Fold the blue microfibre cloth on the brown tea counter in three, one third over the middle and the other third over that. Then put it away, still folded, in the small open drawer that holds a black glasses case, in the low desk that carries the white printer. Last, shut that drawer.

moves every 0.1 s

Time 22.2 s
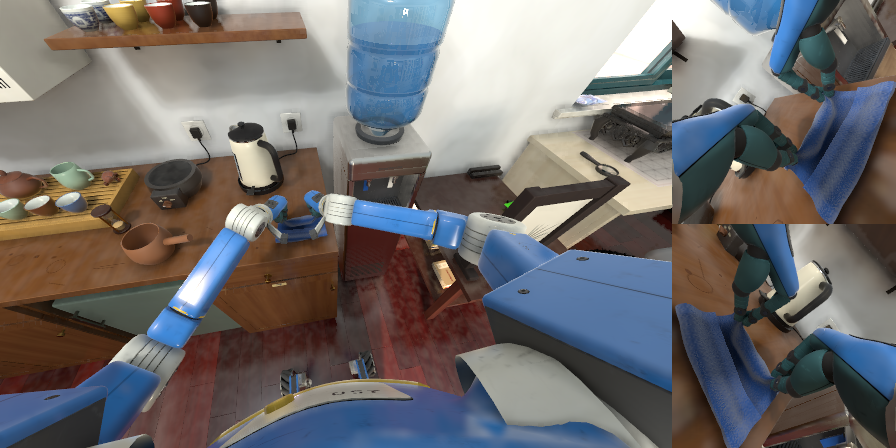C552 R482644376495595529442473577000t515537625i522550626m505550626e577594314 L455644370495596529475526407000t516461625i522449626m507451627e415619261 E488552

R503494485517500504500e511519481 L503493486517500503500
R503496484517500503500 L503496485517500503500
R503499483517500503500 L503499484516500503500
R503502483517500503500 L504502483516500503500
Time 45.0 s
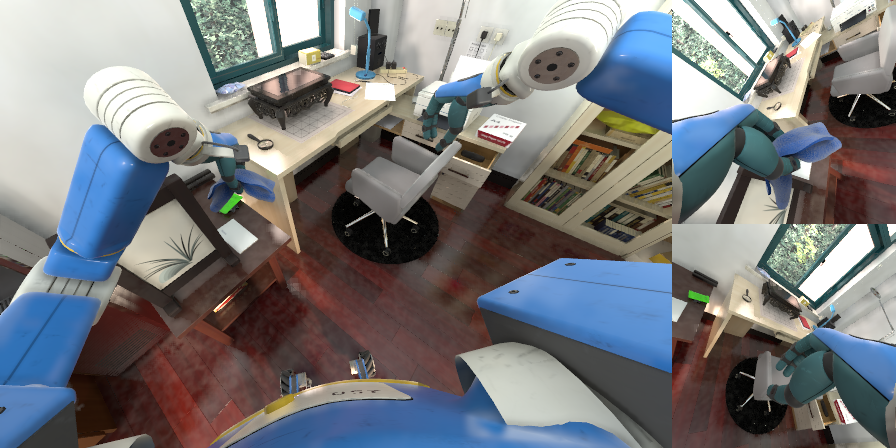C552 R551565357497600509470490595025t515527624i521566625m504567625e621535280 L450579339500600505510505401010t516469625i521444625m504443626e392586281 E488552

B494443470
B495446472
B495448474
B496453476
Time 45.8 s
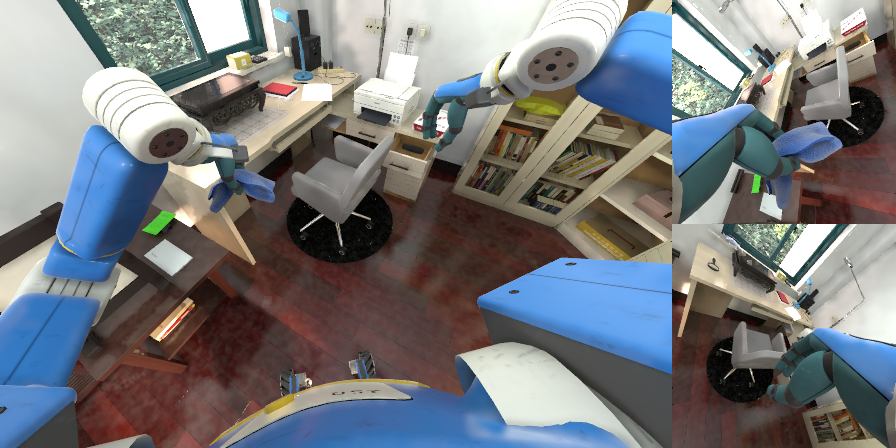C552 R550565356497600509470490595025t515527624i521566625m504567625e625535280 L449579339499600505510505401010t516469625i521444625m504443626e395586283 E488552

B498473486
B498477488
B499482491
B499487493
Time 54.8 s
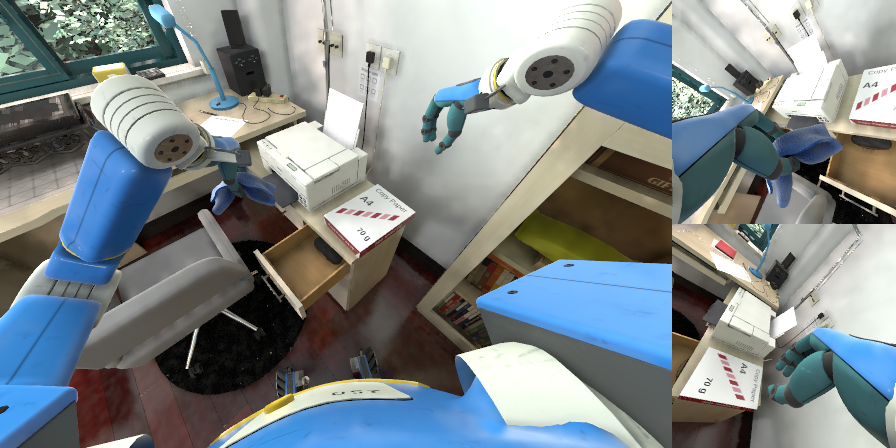C552 R551566357497600509470490595025t515527624i521566625m504567625e626536279 L450580339500600505510505401010t515469625i521444625m504443626e396588283 E488552

R499520499e500524502 L499520499e500522501
R500519499e500524502 L499520499e501521501
R500515499e500522502 L500516499e501519502
R499509498e499517502 L500509499e501513503
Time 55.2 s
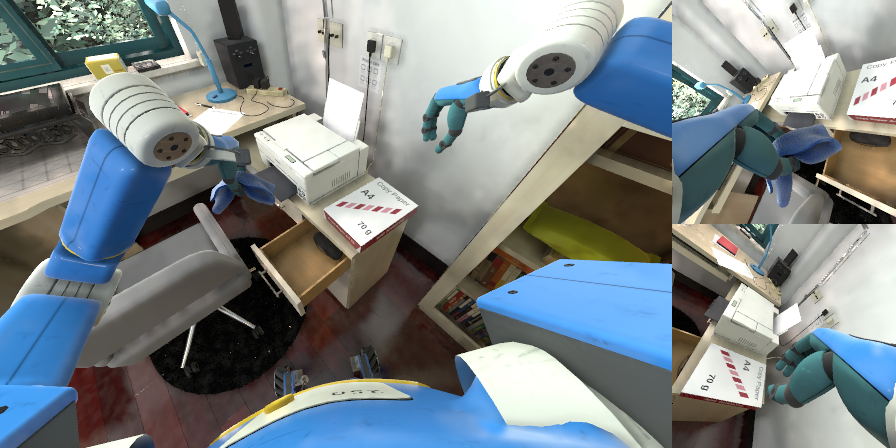C552 R551566357497600509470490595025t515527624i521566625m504567625e626535279 L450580339500600505510505401010t515469625i521444625m504443626e396587283 E488552

R499503498 Lm500501500
hold
L499499498
hold
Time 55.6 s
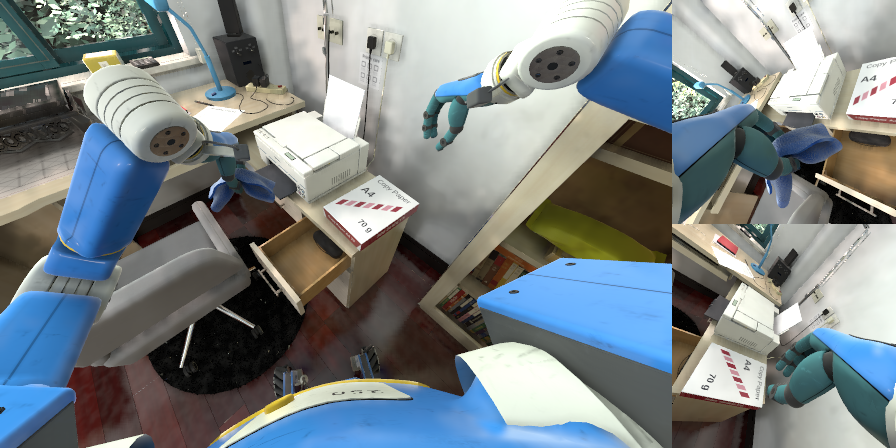C552 R551564357497600509470490595025t515527624i521566625m504567625e626535280 L450578339500600505510505401010t515469625i521444625m504444626e396586284 E488552

hold
Lt500498500
hold
Li500502500
Lm500502499
L501505501500498500500t500497499e497497499
L504517505500495500500e491495496
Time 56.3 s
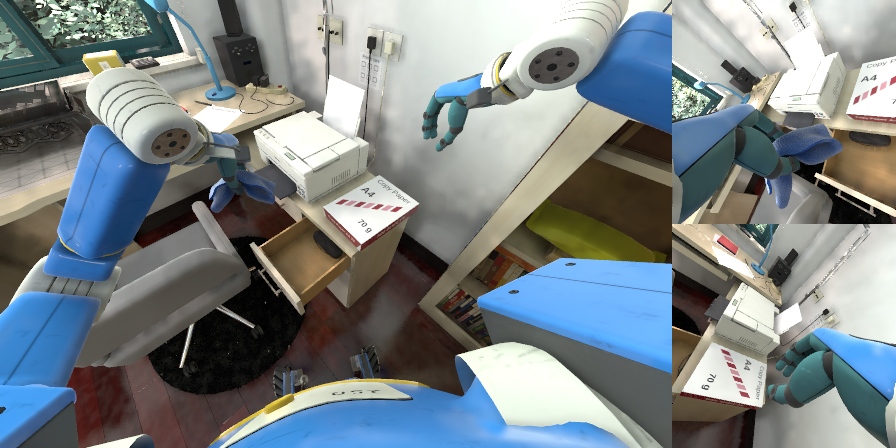C552 R551565357497600509470490595025t515527624i521566625m504567625e626535280 L450579339499600505511505401009t515469625i521445626m504444625e396586283 E488552

L507530509500491500500i500502500e489492496
L509540512499488499500e491490498
L510546514499487499500e496491501
L510547514499487499500e506503503
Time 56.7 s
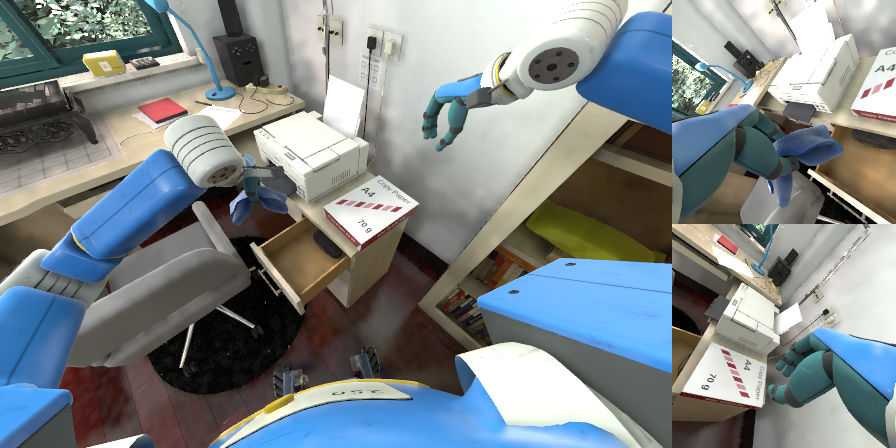C552 R551565357497600509470490595025t515527624i521566625m504567625e626535280 L454596344499600503526503404009t514469625i521445626m504445625e393582283 E488552

L510548514499486499500e515516504
L511548514500486499500e521521505
L511548515500486500500
L511547514500487500500
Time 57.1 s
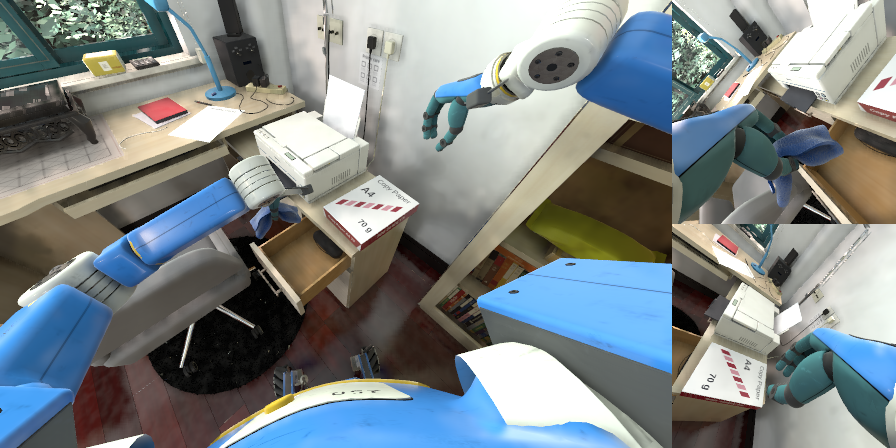C552 R551565357497600509470490595025t515527624i521566625m504567625e626535280 L459616351499600502546502411009t514469625i521445626m504445625e401589285 E488552

L510548513499487499500
L509548512499486499500
L508548511500487500500
L507547508500489500500e522515500
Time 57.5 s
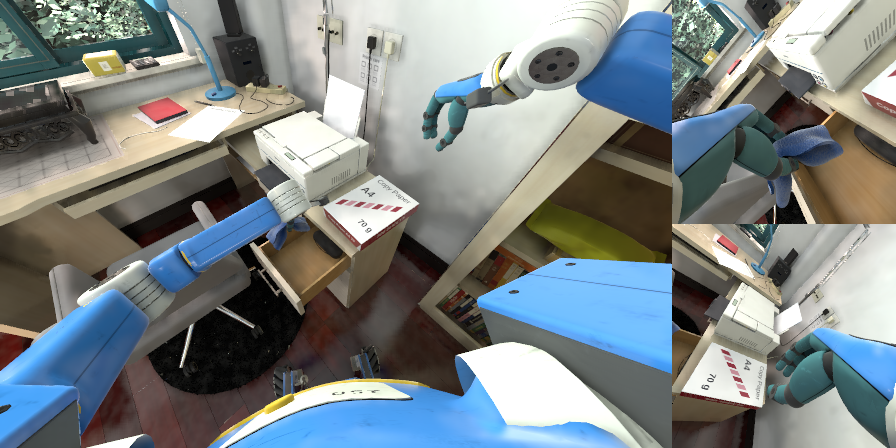C552 R551565357497600509470490595025t515527624i521566625m504567625e625535280 L462635356500600500561500420009t514469625i521445626m504445625e412598286 E488552

L505546506500493499500e518512498
L503543505501497499500e514512496
L502543502e513513494
L500542501e512512494
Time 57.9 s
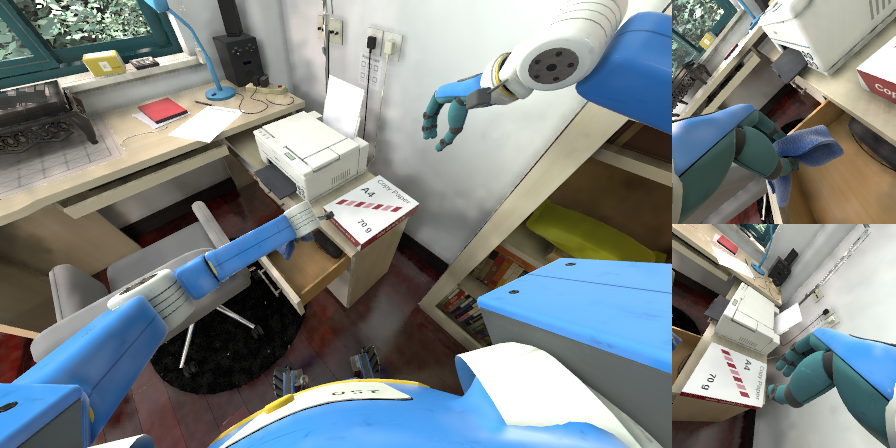C552 R551565357497600509470490595025t515527624i521566625m504567625e625535280 L465657359500600500567500426009t514469625i521445626m504445625e418603284 E488552

L500542500e513511495
L500542500500500500500e514510495
L500541499e515510496
L499542499
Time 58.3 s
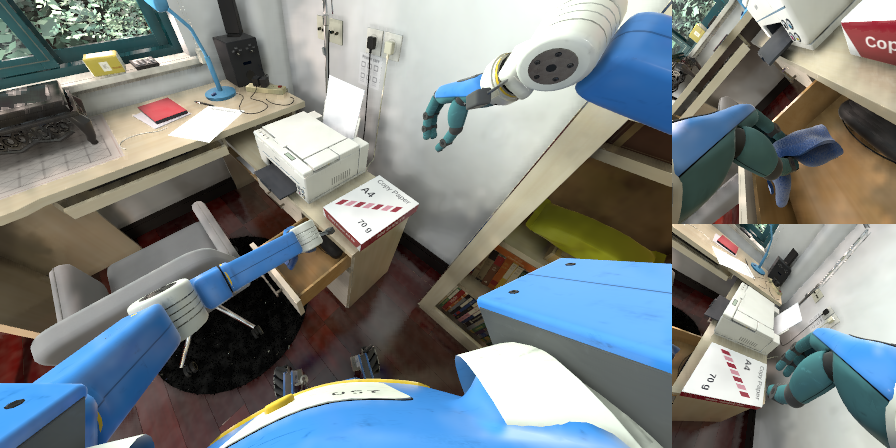C552 R551565357497600509470490595025t515527624i521566625m504567625e625535280 L465676359500600499567500426009t514469625i521445626m504445625e424608282 E488552

L499537499
L500529499
L500521499
L499516499
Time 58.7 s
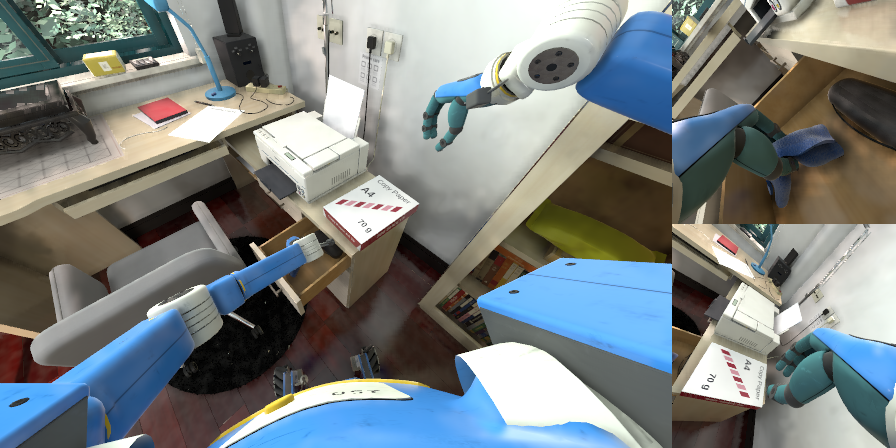C552 R551565357497600509470490595025t515527624i521566625m504567625e625535280 L465690359500600499567500426009t514469625i521445626m504445625e431611280 E488552

L500512499
L499512499
L500511499
L499509500
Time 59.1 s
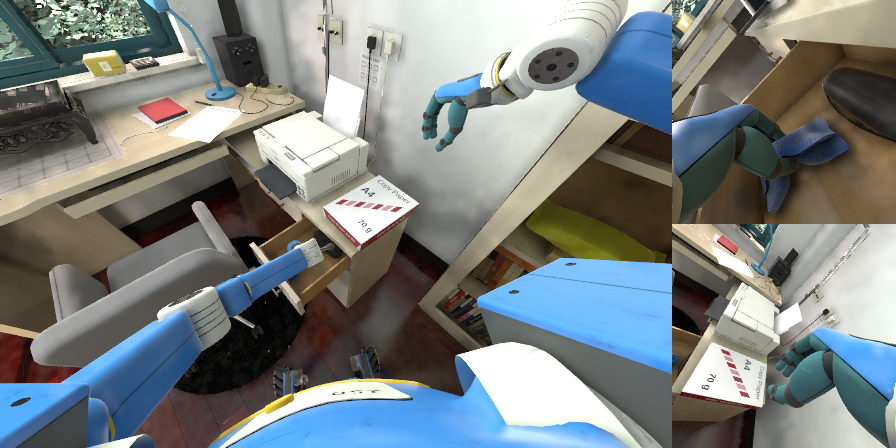C552 R551565357497600509470490595025t515527624i521566625m504567625e625535280 L465696359500600500567500426009t514469625i521445626m504445625e434612280 E488552

L500505500
L500502499
hold
hold
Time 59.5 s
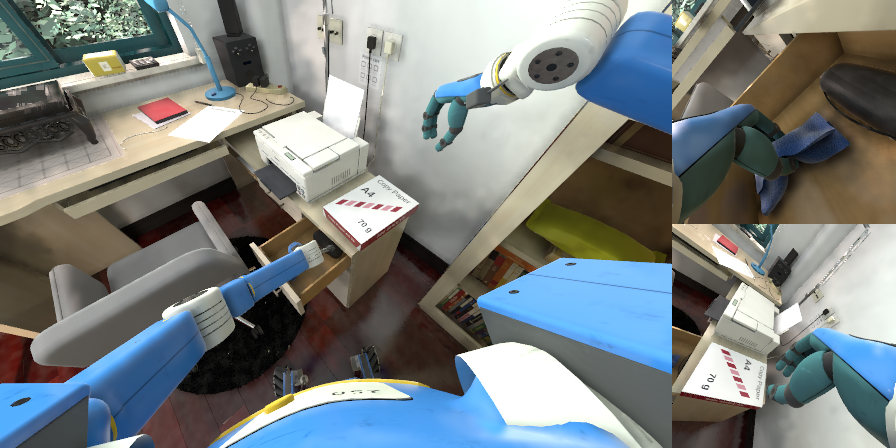C552 R551565357497600509470490595025t515527624i521566625m504567625e625535280 L465698359500600500567500426009t514469625i521445626m504445625e436612280 E488552

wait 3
L500498500
hold
L500498500
hold
hold
Lt501500500i500498500m500498501
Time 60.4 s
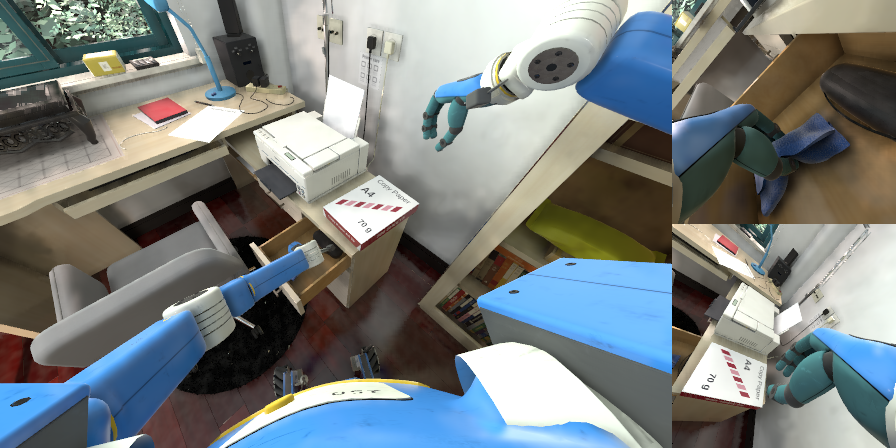C552 R551565357497600509470490595025t515527624i521566625m504567625e625535280 L465697359500600500567500426009t514469625i521445626m504445625e436612280 E488552

Lt501512501i500484501m500485502
Lt501524500i500470500m500470501
Lt501527499i500469499m501468499
Li500478498
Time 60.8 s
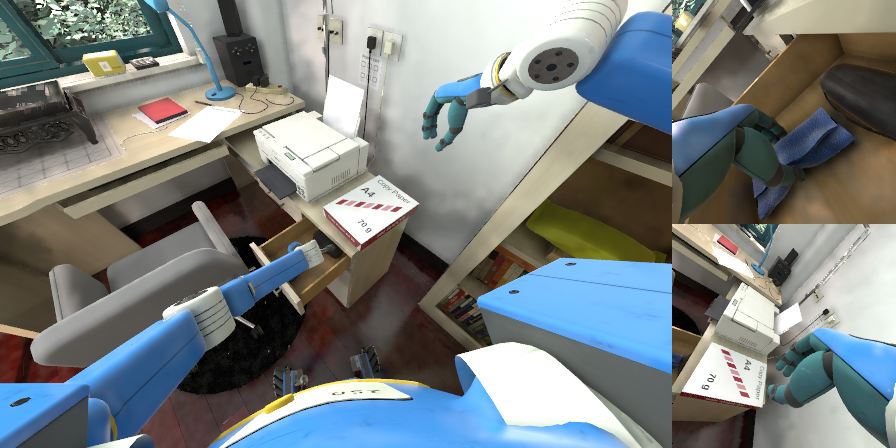C552 R551565357497600509470490595025t515527624i521566625m504567625e625535280 L465697359500600500567500426055t515488625i522419627m504418627e436612280 E488552

hold
Lt500503500
hold
hold
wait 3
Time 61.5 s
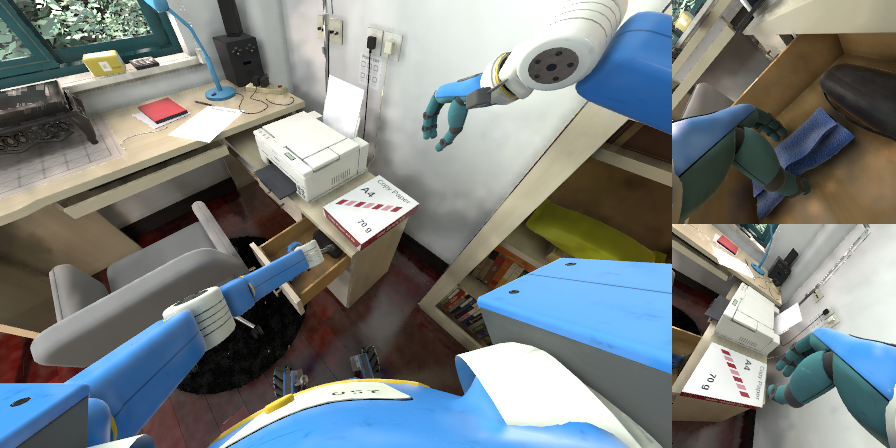C552 R551565357497600509470490595025t515527624i521566625m504567625e625535280 L465697359500600500567500426074t515498624i522409625m504409625e436612280 E488552

L500494499
L500489499
L499484500
L499481499e489496503
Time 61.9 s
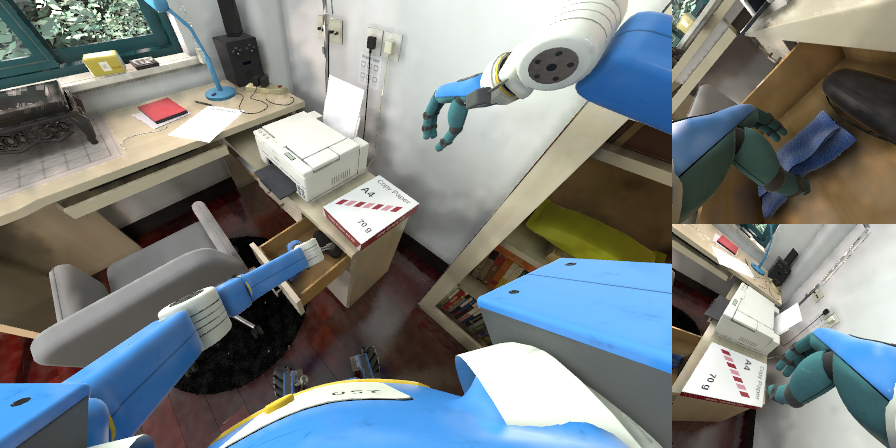C552 R551565357497600509470490595025t515527624i521566625m504567625e625535280 L465694359500600500567500426074t515498624i522409625m504409625e433612280 E488552

L499480499e489495503
L500481500e491496503
L500484500
L500487499
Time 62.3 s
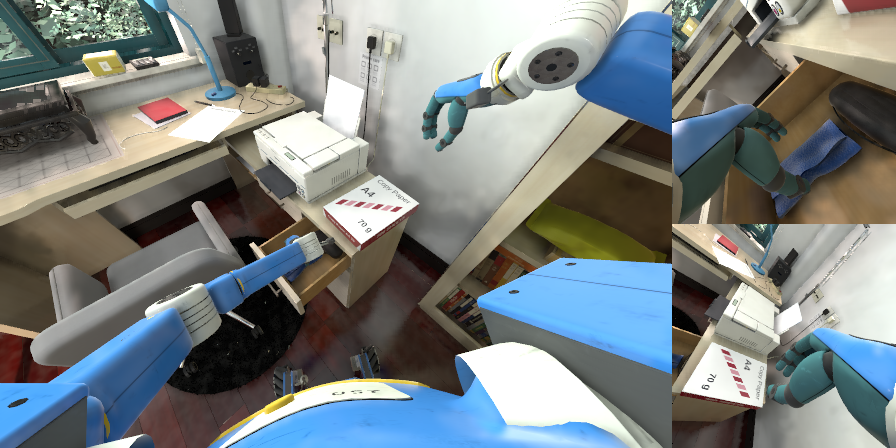C552 R551565357497600509470490595025t515527624i521566625m504567625e625535280 L465686359500600500567500426074t515498624i522409625m504409625e429610281 E488552

L499492499
L499496499
hold
hold
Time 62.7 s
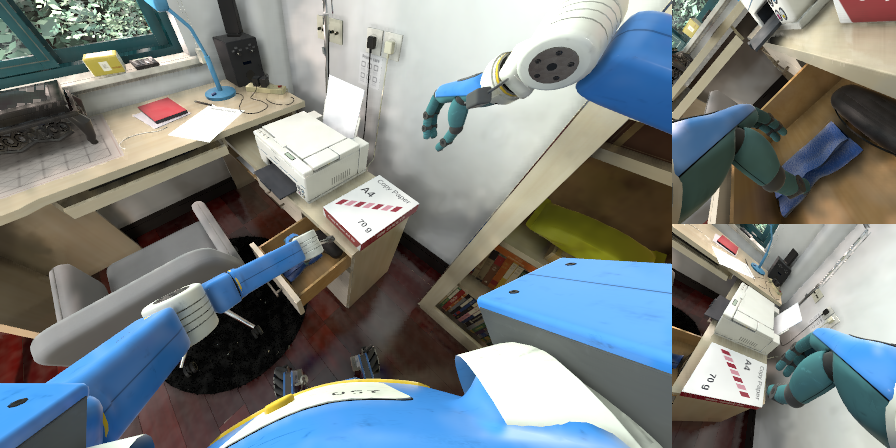C552 R551565357497600509470490595025t515527624i521566625m504567625e625535280 L465685359500600500567500426074t515498624i522409625m504409625e428610281 E488552

L502504496
L504510493
L506515491
L505516492
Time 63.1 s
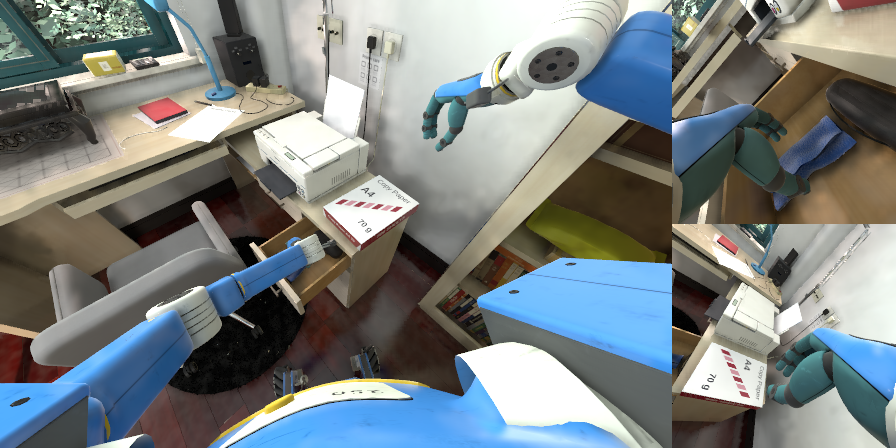C552 R551565357497600509470490595025t515527624i521566625m504567625e625535280 L466689357500600500567500426074t515498624i522409625m504409625e430611280 E488552

L504515495
L502513497
L502510497
L501506497
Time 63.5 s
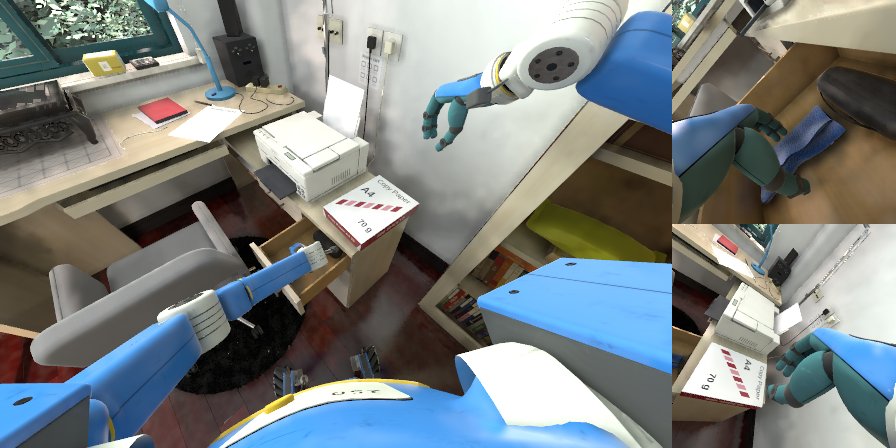C552 R551565357497600509470490595025t515527624i521566625m504567625e625535280 L468694356500600500567500426074t515498624i522409625m504409625e434613279 E488552

L502502496
L503500496
L504499495
L504498494
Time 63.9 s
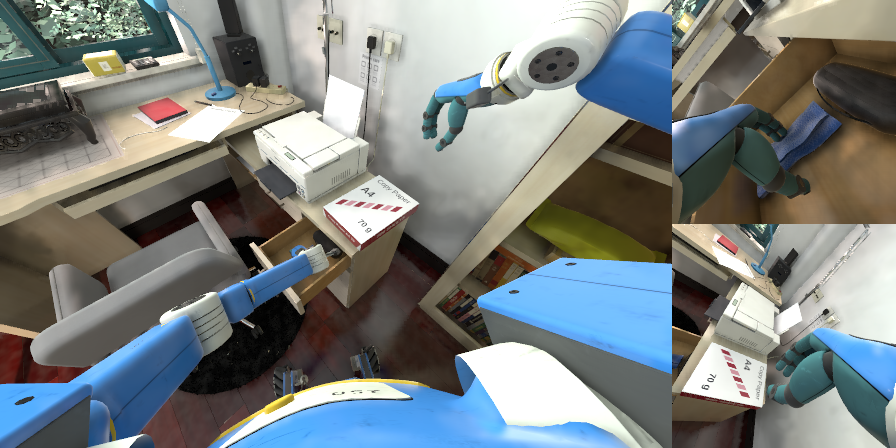C552 R551565357497600509470490595025t515527624i521566625m504567625e625535280 L469696354500600500567500426074t515498624i522409625m504408625e435613278 E488552

L504498494
L504498494
L504498495
L503499496
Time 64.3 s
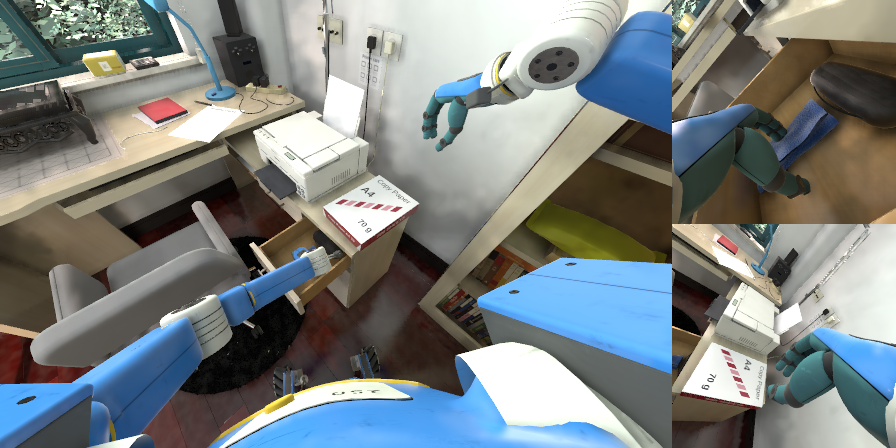C552 R551565357497600509470490595025t515527624i521566625m504567625e625535280 L471696352500600500567500426074t515498624i522409625m504408625e435614277 E488552

hold
hold
hold
L501498498
L502497497
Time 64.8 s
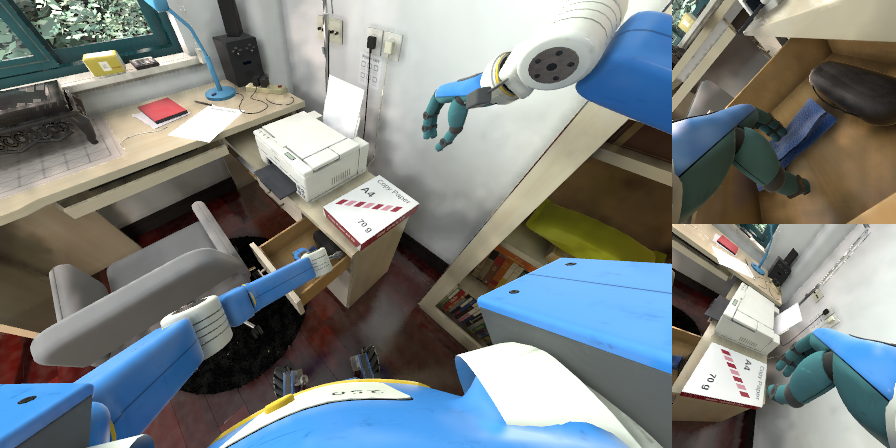C552 R551565357497600509470490595025t515527624i521566625m504567625e625535280 L472696352500600500567500426074t515498624i522409625m504408625e435614277 E488552

L503497496
L502496496
L502492496e496498502
L501488497
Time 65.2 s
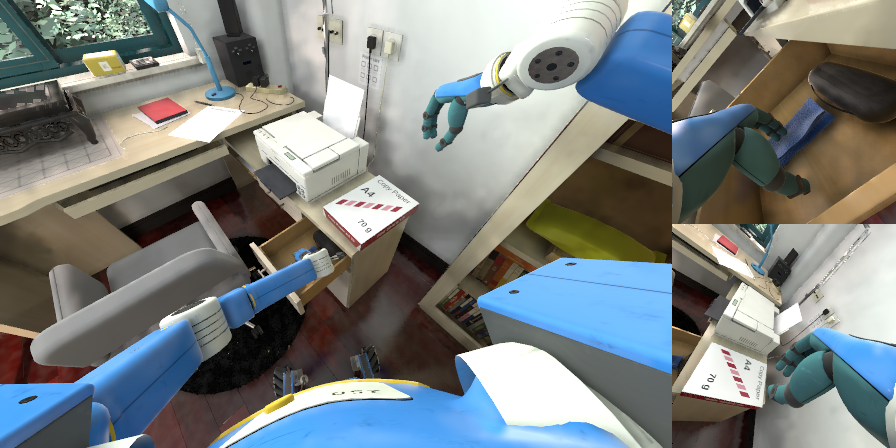C552 R551565357497600509470490595025t515527624i521566625m504567625e625535280 L473694350500600500567500426074t515498624i522409625m504408625e434614277 E488552

L499485499
L498483500
L497478502
L496474502
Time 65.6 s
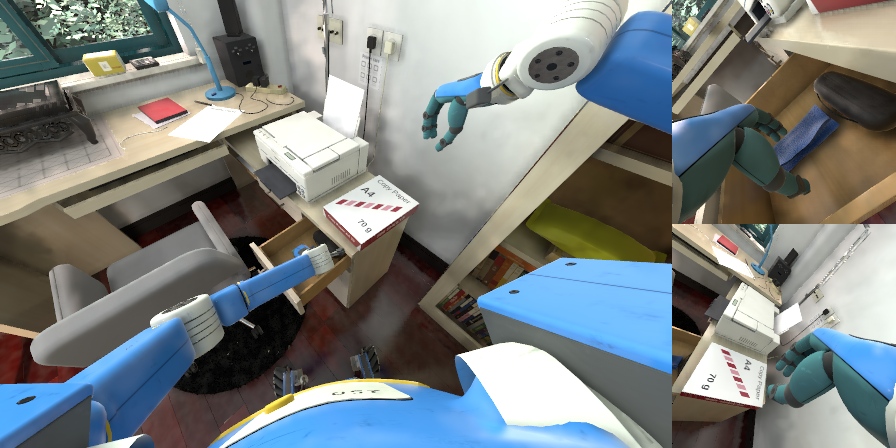C552 R551565357497600509470490595025t515527624i521566625m504567625e625535280 L472687350500600500567500426074t515498624i522409625m504408625e430613277 E488552

L493469503
L491464502e483490505
L488462501e480489505
L484463499501500500500e477491502
